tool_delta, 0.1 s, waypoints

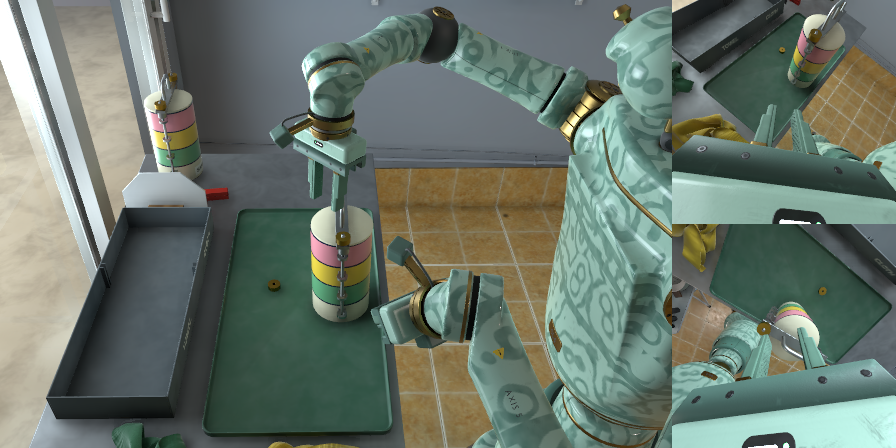R -12 608 802, -5 100 -5, -72 0 69, 38. L 77 644 587, -35 71 62, 87 0 50, 22. Base. Camera 906, 0 64 77, 100 0 0

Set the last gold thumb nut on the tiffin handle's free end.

R497572505500517499500 L501500501500500500500 B500500499
